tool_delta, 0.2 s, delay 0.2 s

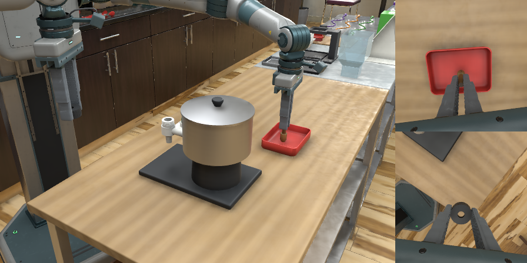R -284 339 762, 0 100 0, -9 0 -100, 41. L 258 504 1018, 0 100 0, -47 0 -88, 10. Base. Camera 568, 0 46 89, 100 1 0

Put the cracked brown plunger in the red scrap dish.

R500500500500500500490 L500501502500500500526 B500500500
